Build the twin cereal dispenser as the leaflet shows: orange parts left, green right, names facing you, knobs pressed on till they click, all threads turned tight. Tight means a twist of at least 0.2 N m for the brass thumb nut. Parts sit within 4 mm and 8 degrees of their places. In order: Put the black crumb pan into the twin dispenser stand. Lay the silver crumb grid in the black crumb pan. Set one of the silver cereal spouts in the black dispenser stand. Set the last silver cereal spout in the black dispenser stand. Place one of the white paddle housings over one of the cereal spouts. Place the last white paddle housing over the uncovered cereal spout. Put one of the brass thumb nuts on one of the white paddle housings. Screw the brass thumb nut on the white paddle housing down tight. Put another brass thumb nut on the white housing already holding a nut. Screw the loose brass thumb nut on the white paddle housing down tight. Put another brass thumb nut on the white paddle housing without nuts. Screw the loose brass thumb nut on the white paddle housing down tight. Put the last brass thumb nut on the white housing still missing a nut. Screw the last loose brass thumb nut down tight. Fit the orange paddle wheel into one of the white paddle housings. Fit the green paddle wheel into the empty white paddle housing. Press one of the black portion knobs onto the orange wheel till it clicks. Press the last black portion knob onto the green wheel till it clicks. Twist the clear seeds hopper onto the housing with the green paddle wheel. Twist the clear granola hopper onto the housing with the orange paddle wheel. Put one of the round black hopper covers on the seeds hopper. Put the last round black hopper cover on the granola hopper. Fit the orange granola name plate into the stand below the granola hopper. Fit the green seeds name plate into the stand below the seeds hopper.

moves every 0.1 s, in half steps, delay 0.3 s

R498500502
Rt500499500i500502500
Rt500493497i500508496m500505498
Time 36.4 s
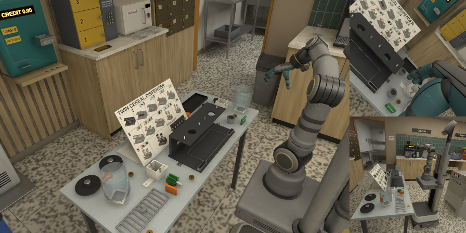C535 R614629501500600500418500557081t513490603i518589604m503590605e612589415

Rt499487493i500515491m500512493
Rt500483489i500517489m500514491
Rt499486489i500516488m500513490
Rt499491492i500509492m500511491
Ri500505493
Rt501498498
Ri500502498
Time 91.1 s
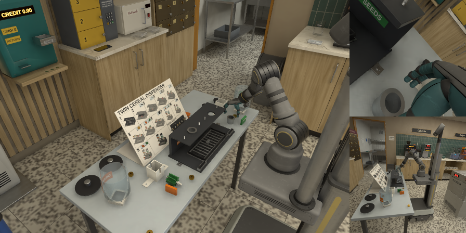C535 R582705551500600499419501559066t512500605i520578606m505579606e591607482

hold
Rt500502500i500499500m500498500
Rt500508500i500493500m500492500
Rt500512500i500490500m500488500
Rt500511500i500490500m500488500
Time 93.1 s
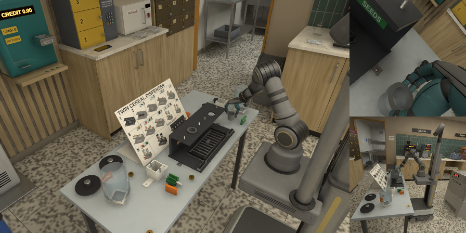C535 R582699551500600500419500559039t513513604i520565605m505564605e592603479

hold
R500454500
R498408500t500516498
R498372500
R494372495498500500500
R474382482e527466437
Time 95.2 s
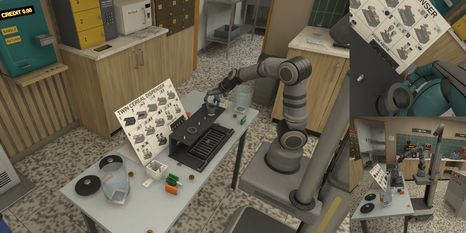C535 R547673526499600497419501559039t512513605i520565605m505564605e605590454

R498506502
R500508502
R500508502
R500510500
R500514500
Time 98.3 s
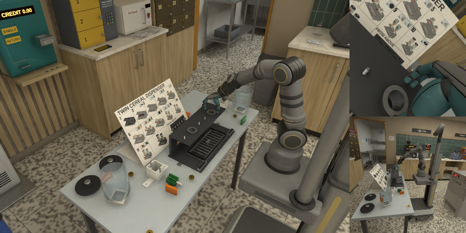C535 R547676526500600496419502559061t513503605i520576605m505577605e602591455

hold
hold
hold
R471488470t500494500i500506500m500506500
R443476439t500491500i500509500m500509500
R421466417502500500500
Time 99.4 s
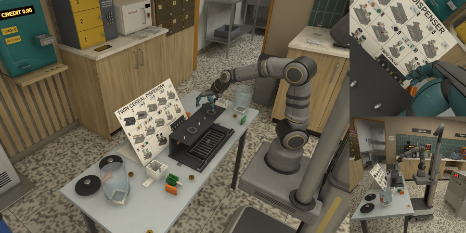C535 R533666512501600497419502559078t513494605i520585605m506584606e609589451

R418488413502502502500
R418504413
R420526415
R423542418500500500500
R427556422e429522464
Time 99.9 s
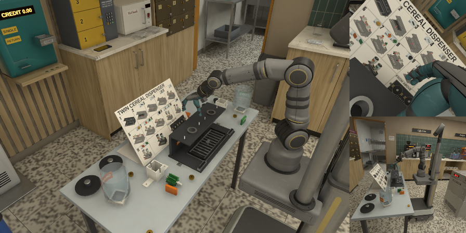C535 R515661492500600498419501559078t513494605i520585605m506584606e604590448

R429562424
R431566426502500502500
R432568428
R432568428
R431568426
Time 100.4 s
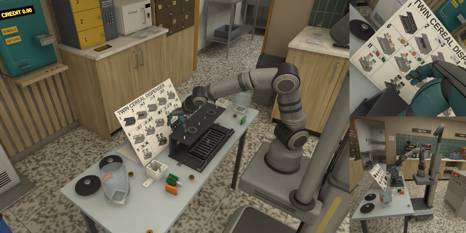C535 R497672473501600498420501559078t513494605i520585605m506584606e588595440

R431568426
R436564431
R456544452500500502500
hold
hold
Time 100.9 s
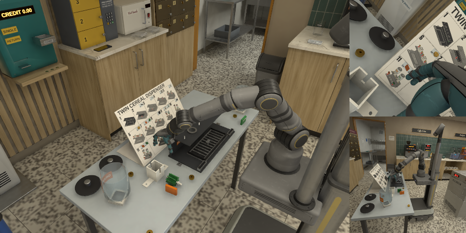C535 R482687456501600499420501560078t513494605i520585605m506584605e572607431

hold
R500498502500500500500
hold
hold
hold
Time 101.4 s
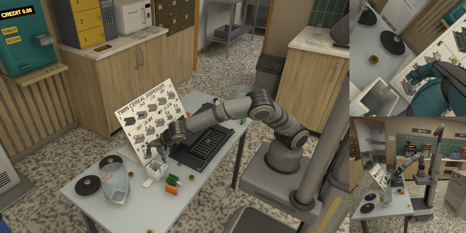C535 R477692452500600500420500560078t513494605i520585605m506584605e570610429

hold
R502498504
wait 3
R500520502
R502540500
R502552500
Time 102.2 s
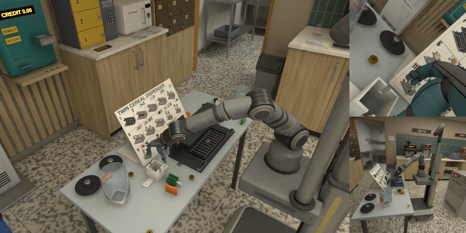C535 R478691452500600500420500560078t513494605i520585605m506584605e570610429

R502546500
R500540502
R500534502
R500522502
R502510502
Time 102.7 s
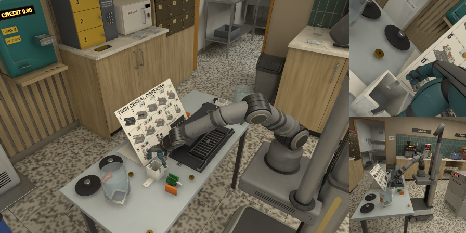C535 R478701452500600500420500560078t513494605i520585605m506584605e567614427

hold
Rt500502500i500497500m500498500
Rt500508500i500492500m500492500
Rt500511500i500488500m500489500
Rt500510500i500489500m500489500
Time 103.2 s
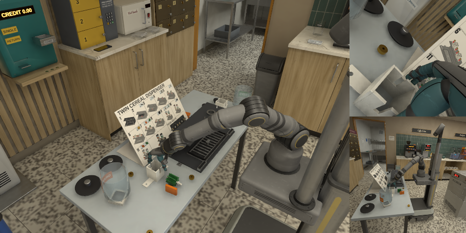C535 R478704452500600500420500560077t513494605i520584605m506584605e566615427

Rt500510500i500489500m500488500
Rt500505500i500501500m500495500
Rt500503500i500499500m500499500
Rt500512500i500496500m500497499
Rt501519498i499490499m500492498
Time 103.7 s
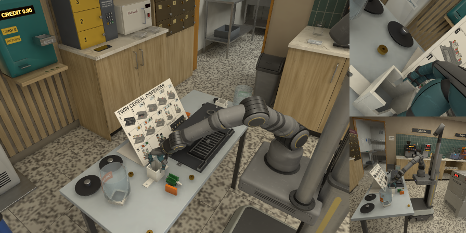C535 R478704452500600500420500560055t513504605i520572606m506571606e566615427

Rt501521498i499490499m499490498
Rt501521498i499489499m499489498
hold
R500496502
R500486502
R500472502
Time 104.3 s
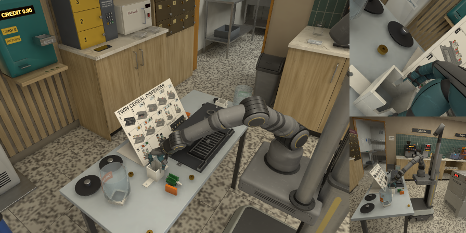C535 R478704452500600500420500560053t513506605i520571605m505571605e566615427

R500452502
R500440502
R500452502
hold
hold
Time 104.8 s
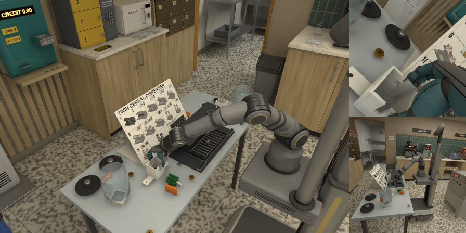C535 R477697452500600500420500560053t513506605i520571605m505571605e568612428

hold
R502456502
R502412502
R502378502
R504378504
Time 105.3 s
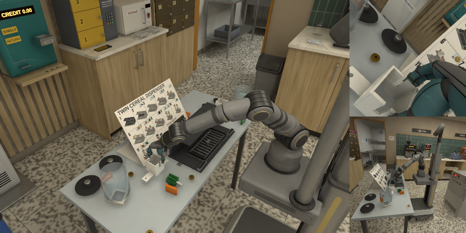C535 R478693452500600500420500560053t513506605i520571605m505571605e570610429

R515384515498498500500
R531394531
R555418553
R572444566
R583470577
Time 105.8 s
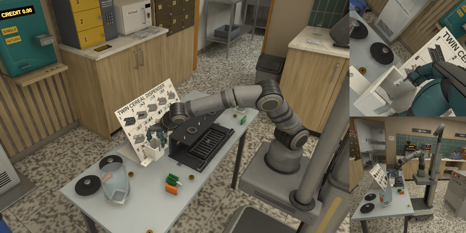C535 R480666454499600499419500559053t513506605i520571605m505571605e579601434

R587482581498500500500
R589490583
R592492584
R592492584
R589494583498498498500
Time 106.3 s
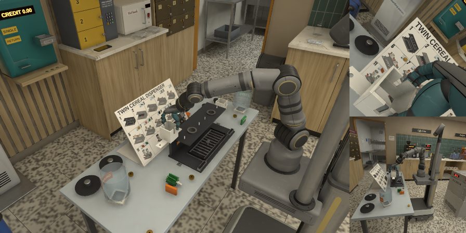C535 R498658470499600498419500559053t513506605i520571605m505571605e596592442

R583498577
R574508570
R550528548
R526542526
R509536509
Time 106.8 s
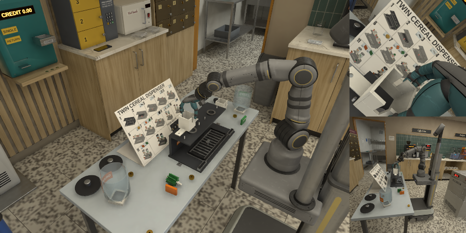C535 R518658488499600497419501558053t513506605i520571605m505571605e611589449

hold
hold
hold
hold
hold
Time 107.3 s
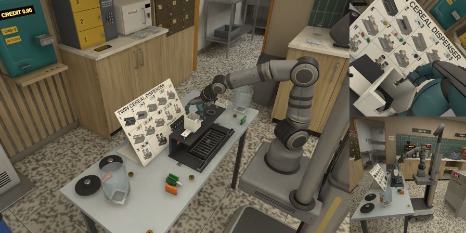C535 R521664491499600497419501558053t513506605i520571605m505571605e611589449

hold
R498500500
Rt500521497m500490498
R498500500
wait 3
R500502500500502502500
R500504498
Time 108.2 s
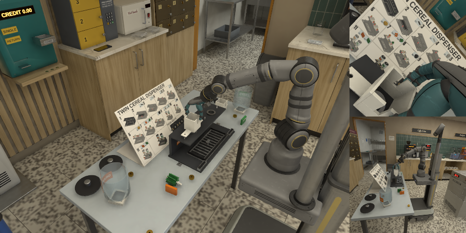C535 R521664491499600497419501558053t512506604i520571605m505571605e611589449

R500506498
R500508500498502500500
R500508502
R500510502
R500512502
R500516502
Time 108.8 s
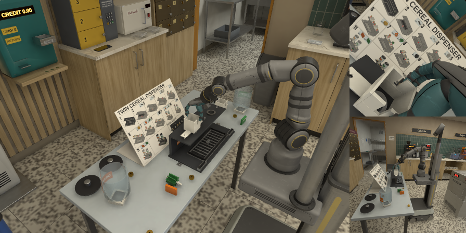C535 R521665490498600497419501559053t512506604i520571605m505571605e611589449

R500518502
R500516502
R500516502
hold
hold
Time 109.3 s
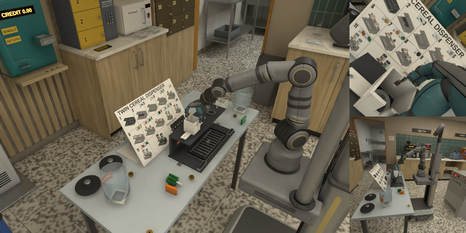C535 R521668491498600497420500559053t512506604i520571605m505571605e609589449

hold
R502502502t502521498m500490499
R502490502
R502480502
R500472502
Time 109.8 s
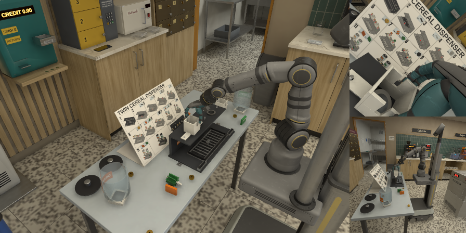C535 R520668490498600497420500559053t512506604i520571605m505571605e609589449

R502480502
R500490502
hold
hold
hold
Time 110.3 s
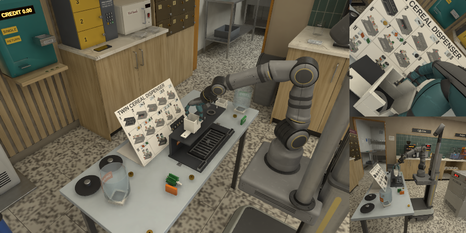C535 R521665491498600497420501559053t512506604i520571605m506571605e611589449

R500502504498500504500
R500504504497500506500
R500506504
R500506502
R500508500
R500510500
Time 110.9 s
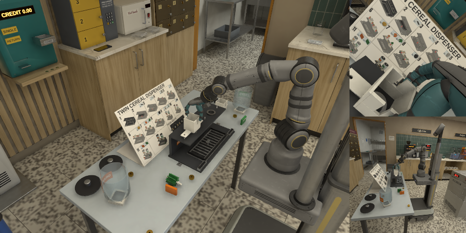C535 R521665491496600496420500559053t512506604i520571605m506571605e611589449

R500512502
R500514502
R500516502
R500518502
hold
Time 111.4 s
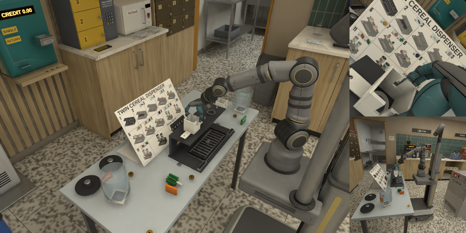C535 R521667491496600495420499559053t512506604i520571605m506571605e610589449

hold
R500500500
hold
hold
Rt502516499i499492500m500492499
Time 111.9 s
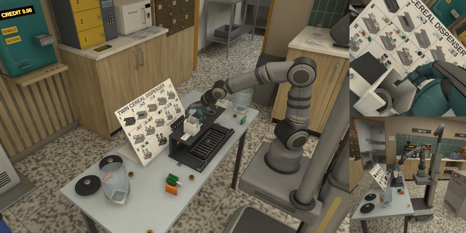C535 R521670491496600495420499559053t512506604i520571605m506571605e609589449

R500500502t501506500i500497500m500497500
Rt500499500i500501500m500501500
Rt500499500i500501500m500501500
Rt500499500i500502500m500502500
Rt500498500i500502500m500502500
Rt500495500i500506500m500506500
Rt500493500i500508500m500508500
Rt500495500
hold
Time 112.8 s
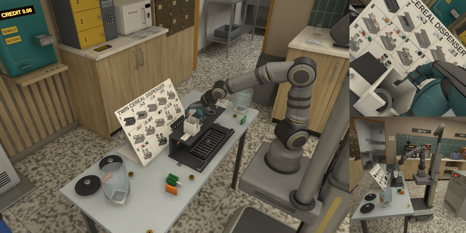C535 R521670491496600495420499559061t513502604i520575605m506575605e609589449

R500496502
R500480502
R500460500
R500446500
R500446500
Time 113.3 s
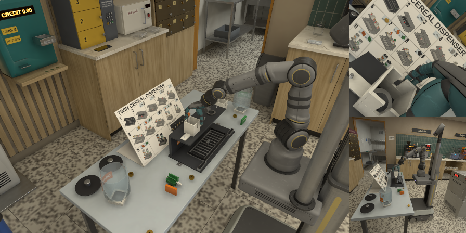C535 R521669491496600495420499559072t513496604i520581605m506581605e610589449

R500462502
hold
hold
hold
R520510540500516500500t500498500i500503500m500503500
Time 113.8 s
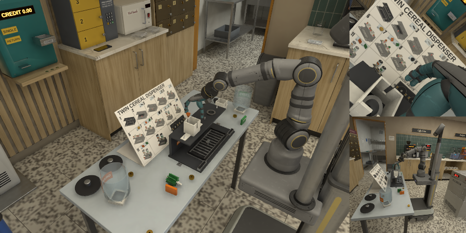C535 R521660491496600495420499559072t513496604i520581605m506581605e614589450

R541520579500536498500
R558528609500548498500t500498500
R560528613500552498500i500501500
R560528613500552498500
R558528613502552496500
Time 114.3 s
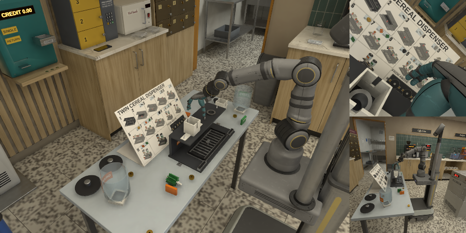C535 R527662502496600496431500572077t512494604i520584605m506584605e613589450

R558528613502552496500
R558528613502552496500e428514508
R558528611502552498500e423520513
R558528611502552498500e417526519
R558528613502552498500
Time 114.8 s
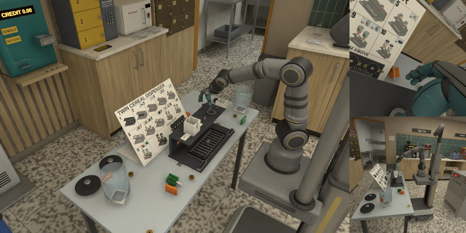C535 R540669527496600497465502594078t512494604i520585605m506584605e602591451

R558528613502552498500
R558528611502552498500
R558528611502550498500
R558530611502550498500
R558530613502552498500
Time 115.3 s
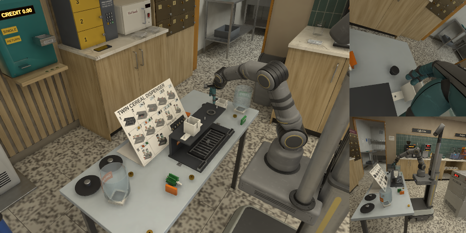C535 R554675552497600499506502600078t512494604i520585605m506584605e584599459

R558530611502552498500
R555534608502550498500
R548554592502542498500
R536570571502532498500
R520558542500520500500
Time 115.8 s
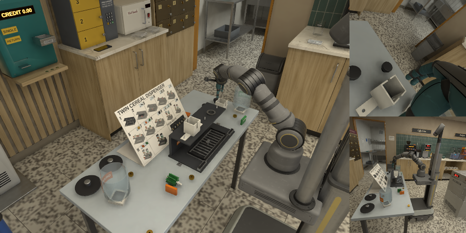C535 R567682577499600500544501590078t512494604i520585605m506584605e575615478

R508530517
hold
hold
hold
R500520504
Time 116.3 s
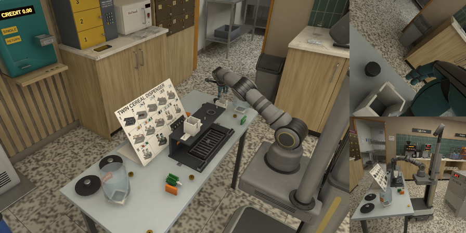C535 R572692587500600499558501582078t512494604i520585605m506584605e574628489

R503540506502502500500
R502550504
R502544502
R500538500
R500536500
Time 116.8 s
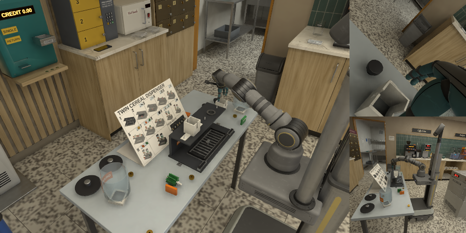C535 R572697588500600500559500581078t512494604i520585605m506584605e574631490

R500524500
hold
hold
Rt500504500i500497500m499497500
Rt500509500i500491500m499492500
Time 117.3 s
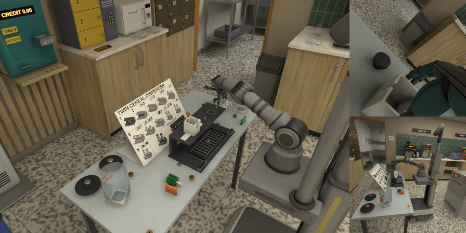C535 R572704588500600500559500581078t512494604i520585605m506584605e573634491

Rt500513500i500488500m500488500
Rt500512500i500489500m500488500
hold
Rt500506500i500498500m500498500
Rt501515499i499495500m500495499
Rt501523498i499491500m500492499
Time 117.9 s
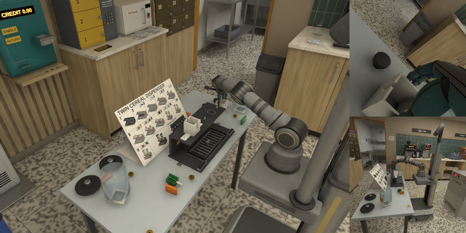C535 R572704588500600501559500581055t513505604i520573605m505573605e573634491

Rt501521498
Rt501522497i499488499m500489498
R500498500
R500486500
R500472500
R500450500
R500440500
R500452500
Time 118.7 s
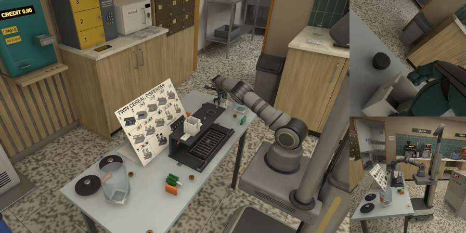C535 R572702588500600501558500581053t513507605i520572605m506572605e573633490

hold
hold
hold
hold
hold
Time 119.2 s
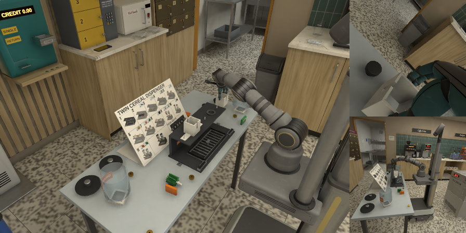C535 R572694588500600501559500581053t513507605i520572605m506572605e574629489

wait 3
R502456500
R500412498
R497380488
R490384475
R480402450
R467424425498500500500
R460448403
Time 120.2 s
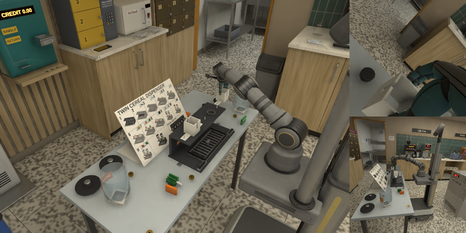C535 R572679586500600501558500581053t513507605i520572605m506572605e576622486

R455464393
R454474390
R454478388
R454478388
R454478388e511470417
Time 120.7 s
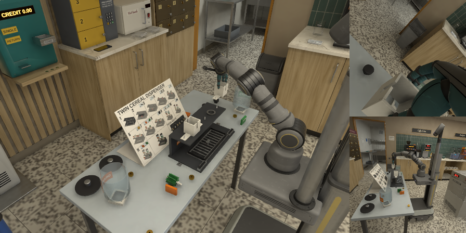C535 R564665568499600500558500581053t513507605i520572605m506572605e575608468

R454478388
R454480390
R455486393
R460496403
R472518432
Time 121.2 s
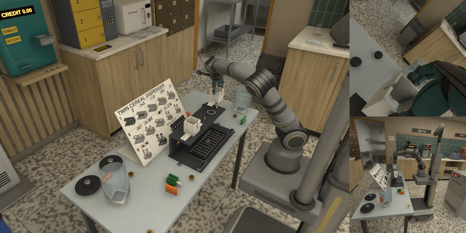C535 R553660542499600500558500581053t513507605i520572605m506572605e578601449

R485538465
R495536490
hold
hold
hold
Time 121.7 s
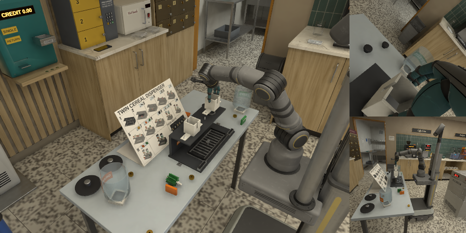C535 R547663526499600500558500581053t513507605i520572605m506572605e580599442

hold
hold
hold
R500498504
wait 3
R498502500
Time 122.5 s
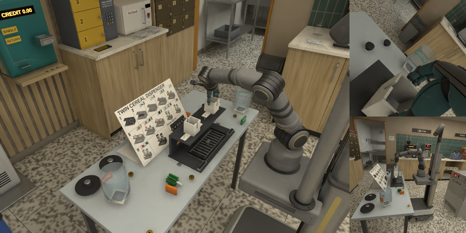C535 R547664526499600500559501581053t513507605i520572605m506572605e580600442

R498504502
R498506502
R500508502
R500508500
R500510502
R500512502
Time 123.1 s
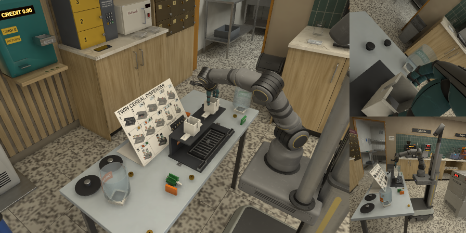C535 R546665526499600500558501581053t513507605i520572605m506572605e579600442

R502514502
R500516500
R500516500
R500512502i500489499m499489498
hold
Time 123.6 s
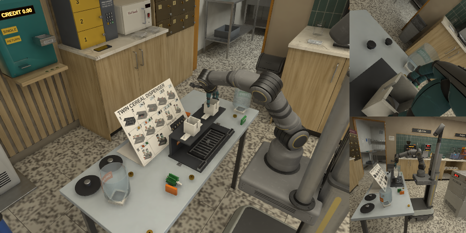C535 R546668526499600500558501581053t513507605i520572605m506572605e578601442

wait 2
Rt501511499i500495500m500495499
Rt501500500i499500500m500499500
R500500500t500499500i500501500m500501500
Rt500499500i500502500m500502500
Rt500499500i500502500m500502500
Rt500498500i500503500m500503500
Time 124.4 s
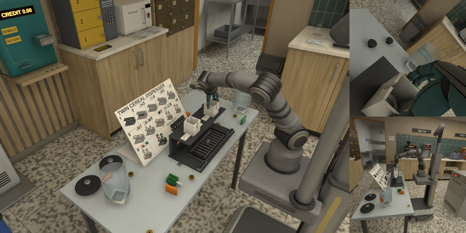C535 R546670526499600500559501581056t513505604i520573605m505573605e577601442

Rt500492500i500507500m500508500
Rm500506500
Rt500495500m500504500
hold
R500488502
R500470502
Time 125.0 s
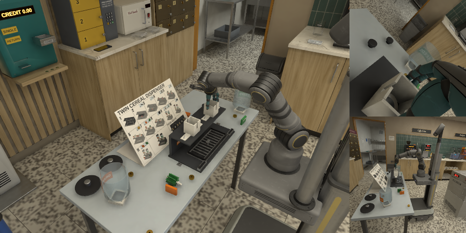C535 R546670526499600500558501581072t512497604i520581605m505581605e577601442

R500452502
R502444502
R502452502
hold
R500490500
hold
